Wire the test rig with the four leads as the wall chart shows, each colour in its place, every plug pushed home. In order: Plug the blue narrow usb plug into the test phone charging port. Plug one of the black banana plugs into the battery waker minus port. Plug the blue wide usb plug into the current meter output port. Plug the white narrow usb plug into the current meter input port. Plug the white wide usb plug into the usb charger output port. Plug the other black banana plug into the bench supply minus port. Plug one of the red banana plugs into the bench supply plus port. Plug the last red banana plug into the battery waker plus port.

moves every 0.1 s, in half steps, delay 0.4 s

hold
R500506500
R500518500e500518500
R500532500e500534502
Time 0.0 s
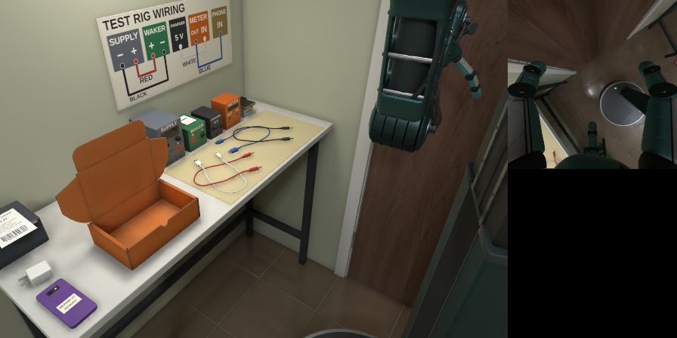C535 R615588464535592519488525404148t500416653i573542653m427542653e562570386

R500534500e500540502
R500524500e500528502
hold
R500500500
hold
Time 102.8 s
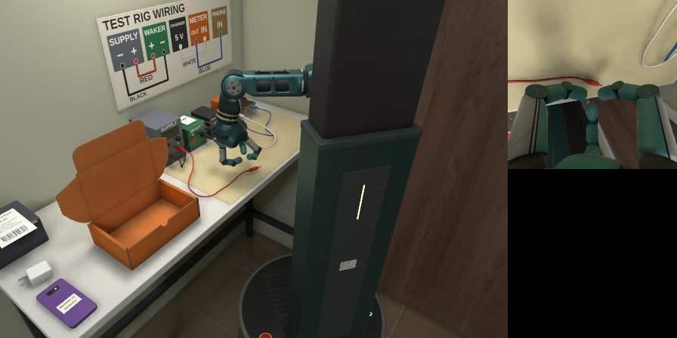C535 R495647478535590524577457547019t500482636i516509636m484509637e554578473

Rt500507507
Rt500508506
Rt500515497
Rt500519488
Rt500519488
Rt500517486
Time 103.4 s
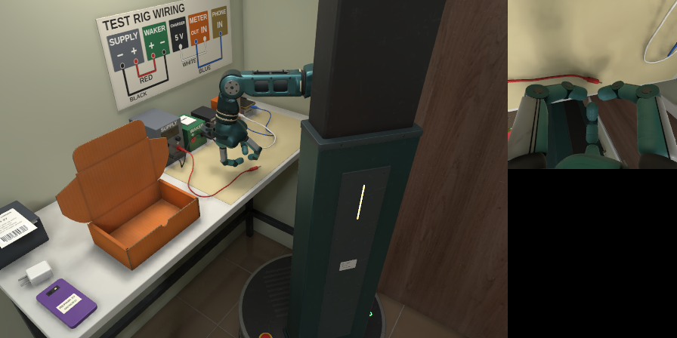C535 R495647478537590523578457546019t500483638i516509636m484509637e553578473

Rt500516485
Rt500515484
Rt500513486
Rt500510488
hold
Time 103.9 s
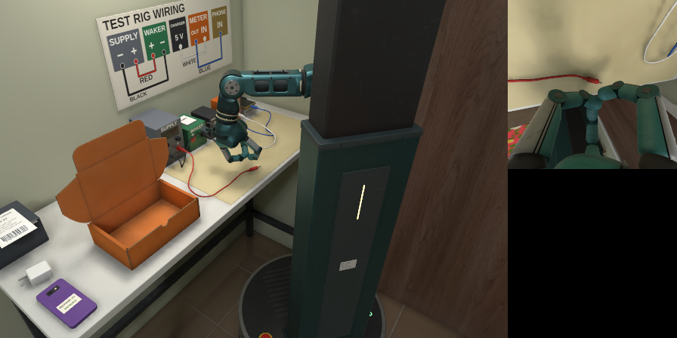C535 R495647478537590523578457546014t500509629i516509636m484509637e553578473

Rt500503496
R500502500
R500510500498500502500
R500522500495500507500
R502536502494500509500
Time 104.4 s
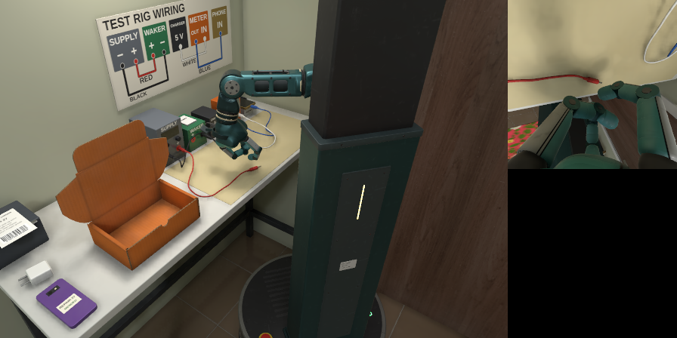C535 R495647478537590523578457546026t500528608i516509636m484509637e553578473

R502544502494500511500t500500497
R502542502494500509500
R500534502
R500524500498500502500
R498514498
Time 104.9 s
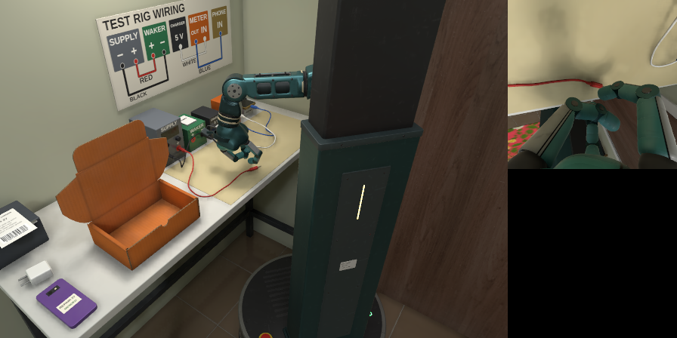C535 R495652478534592520579461547027t500529607i516509636m484509637e555578473

R500508500t500500501
hold
R500500500t500500502
Rt500500502
Ri493496502m507496502
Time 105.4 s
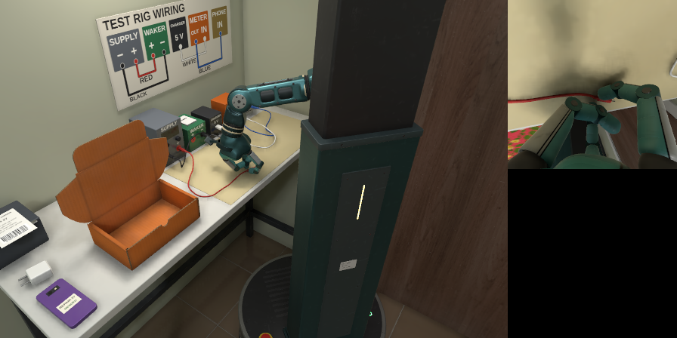C535 R495660478530594517581466548027t500529603i516509636m484509637e555578472

Rt500500498m507496501
Ri489493491m511493491
Ri488493491m512493491
Rm509495492
Rm508496495
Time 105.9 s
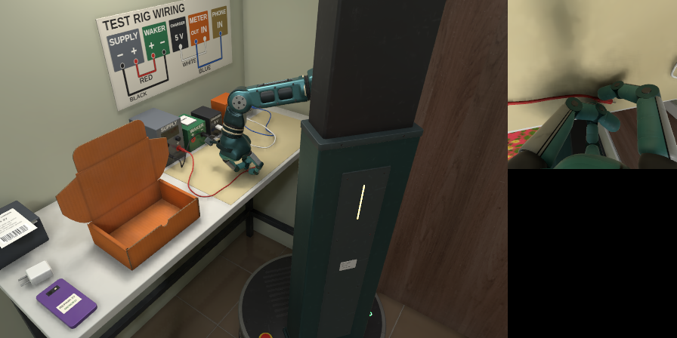C535 R495660478530594517581466548026t500529606i515509637m485508637e555578472

Rt500500501
hold
Rt500500502i492496494
Rt500500502
hold
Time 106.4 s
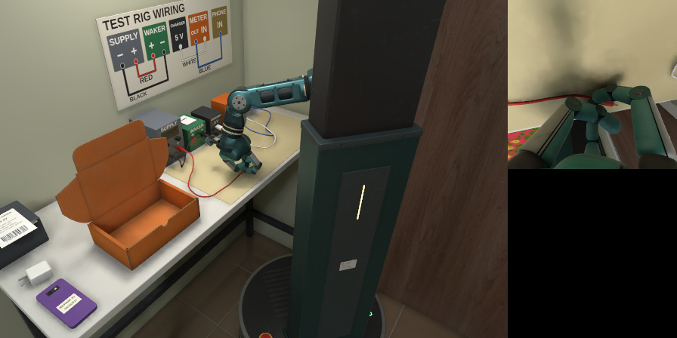C535 R495660478530594517581466548016t500529604i508505635m491505635e555578472

hold
R500492500502500498500
R500482500504498497500
R498470500506496497500
R496462503506490499500
R489458508508478511500
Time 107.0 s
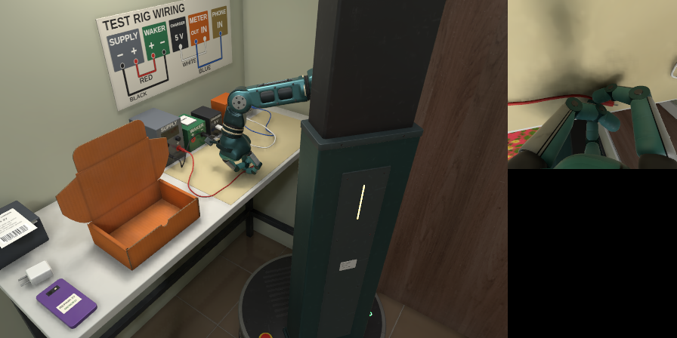C535 R495660478530594517581466548016t500529606i508505635m491505635e555578472

R486460511510464523500
R484464513508452533500
R480466516505446540500
R479472520507442537500
R475480521510440531500
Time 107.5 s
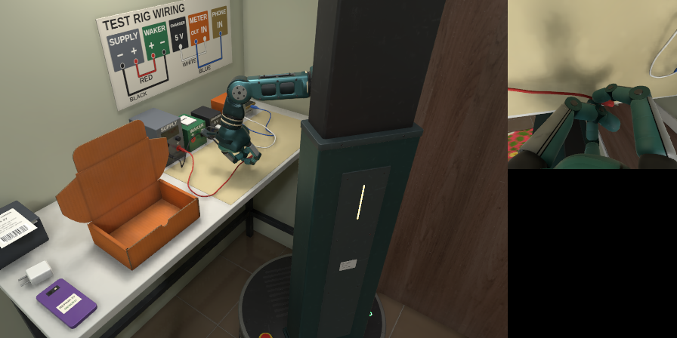C535 R493651479523594526576466555016t500529606i508505635m491505635e557578473

R473490521512440524500
R471498521516440520500
R471502521516442511500
R471502521516444501500
R474500523519446491500
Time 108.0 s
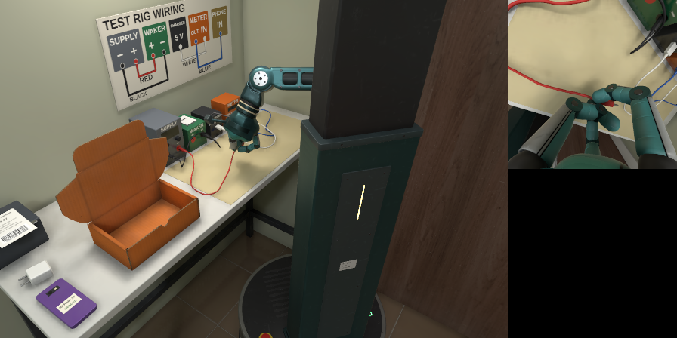C535 R487644484478592532547481586016t500529606i508505635m491505635e571575469

R474502523521448482500
R474504523522448478500
R474506523522446478500
R474510523520444474500
R474514525517442473500
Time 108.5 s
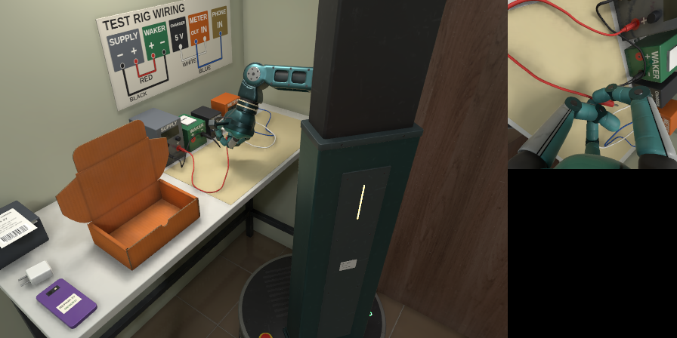C535 R479644489460587529499468595016t500529606i508505635m491505635e564576466

R472516525513446471500
R472520523509454472500
R468524524501468473500
R468524524492482475500
R470516524488492480500
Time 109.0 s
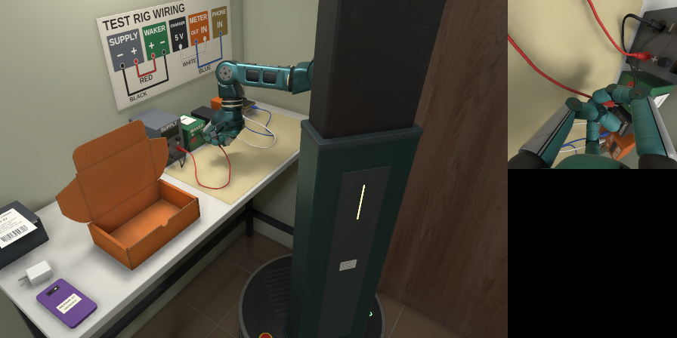C535 R472647495465590525446458573016t500529606i508505635m491505635e547578473

R473510521491498485500
R480504514494500491500
R487500508
R494498503
hold
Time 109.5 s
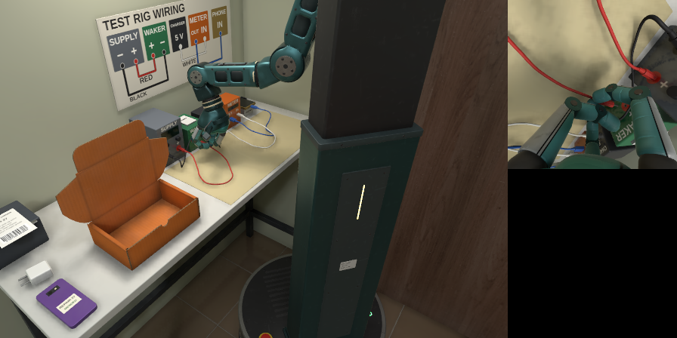C535 R464652501480597516424474560016t500529606i508505635m491505635e525575481

hold
R495496505498502498500
R489494508
R487496508
R489500506
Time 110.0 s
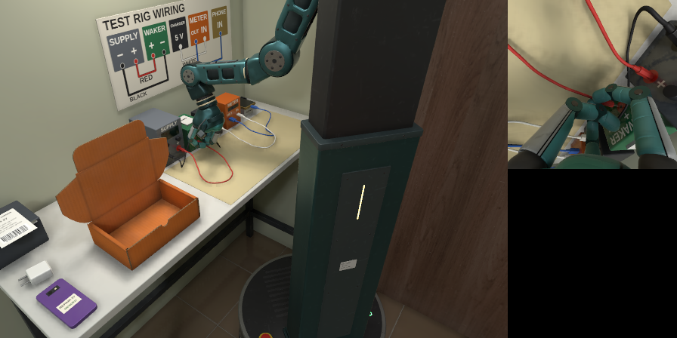C535 R462652503482597514424477561016t500529606i508505635m491505635e518573483

R484498511
R477496518501500504500
R471496521
R471496521
R471494521t500500497
